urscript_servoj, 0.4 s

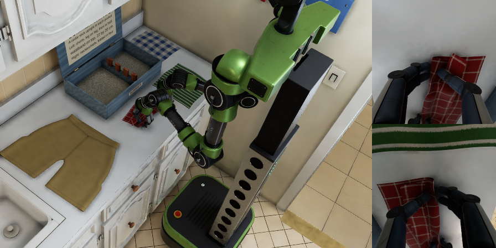R joints -33 1 101 -20 -68 -148, 470 -10 17, -2 0 -100, -100 -4 2, 14, tips 0 -16 144, 12 15 146, -12 15 146. L joints -12 -8 111 -13 -65 -159, 466 160 17, -2 0 -100, 99 12 -2, 14, tips 0 16 144, 12 -15 146, -12 -15 146. Torso joints 716. Base. Camera -259 1169 1539, 28 -58 -77, -79 -59 15
servoj([-0.5712, 0.0102, 1.7707, -0.3468, -1.1935, -2.5775]) # right
rq_move(227) # right
set_thumb([0.000, -0.016, 0.144]) # right
set_index([0.012, 0.015, 0.146]) # right
set_middle([-0.012, 0.015, 0.146]) # right
servoj([-0.2151, -0.1430, 1.9291, -0.2325, -1.1419, -2.7791]) # left
rq_move(227) # left
set_thumb([0.000, 0.016, 0.144]) # left
set_index([0.012, -0.015, 0.146]) # left
set_middle([-0.012, -0.015, 0.146]) # left
set_torso([0.716])
set_base([0.000, 0.000, 0.0000])

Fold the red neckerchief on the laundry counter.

servoj([-0.5706, 0.0103, 1.7661, -0.3433, -1.1947, -2.5785]) # right
rq_move(255) # right
set_thumb([0.000, -0.012, 0.143]) # right
set_index([0.012, 0.012, 0.145]) # right
set_middle([-0.012, 0.011, 0.145]) # right
servoj([-0.2129, -0.1429, 1.9206, -0.2278, -1.1431, -2.7811]) # left
rq_move(255) # left
set_thumb([0.000, -0.005, 0.135]) # left
set_index([0.012, 0.002, 0.140]) # left
set_middle([-0.012, 0.003, 0.139]) # left
